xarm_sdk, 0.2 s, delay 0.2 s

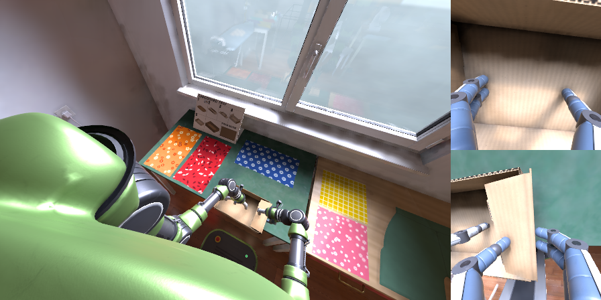R 351 -97 68, 0 19 -98, -3 -98 -19, 39, tips 0 -34 144, 12 23 147, -12 23 146. L 363 88 17, 0 1 -100, -2 -100 -1, 119, tips 0 68 145, 12 -67 146, -12 -68 146. Base. Camera 93 31 1010, 50 25 -82, 45 -89 0
right.set_servo_cartesian([351.1, -96.6, 68.2, -169.0, 0.3, -1.7])
right.set_gripper_position(266)
right.move_thumb(0.0, -33.6, 144.1)
right.move_index(11.5, 23.2, 146.8)
right.move_middle(-11.5, 22.8, 146.5)
left.set_servo_cartesian([362.8, 87.7, 16.8, -179.5, 0.0, -0.9])
left.set_gripper_position(801)
left.move_thumb(0.0, 68.1, 145.0)
left.move_index(11.5, -67.5, 145.8)
left.move_middle(-11.5, -68.1, 146.3)
base.move(0.0, 0.0, 0.0)

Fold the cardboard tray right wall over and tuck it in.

right.set_servo_cartesian([351.5, -98.6, 50.0, -178.4, -0.1, -1.7])
right.set_gripper_position(262)
right.move_thumb(0.0, -33.3, 144.3)
right.move_index(11.5, 23.8, 146.9)
right.move_middle(-11.5, 22.5, 146.5)
left.set_servo_cartesian([360.9, 89.5, 9.4, -180.0, 0.0, -1.1])
left.set_gripper_position(795)
left.move_thumb(0.0, 66.9, 145.6)
left.move_index(11.5, -67.0, 146.3)
left.move_middle(-11.5, -68.4, 146.7)
base.move(-0.1, 0.0, 0.0)
